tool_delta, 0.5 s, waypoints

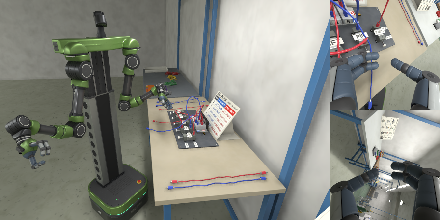R -521 523 659, 87 16 -46, 32 -91 28, 24, tips 0 -21 130, 12 20 130, -12 20 131. L 34 595 1356, 45 68 -58, -43 -40 -81, 23, tips 0 21 129, 12 -20 131, -12 -20 131. Base. Camera 804, 0 40 91, 100 0 0

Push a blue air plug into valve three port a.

R500499500500500500501t500500499i500500500m500500500 L515663629519455489500t500500500i500500500m500500500 B500500500
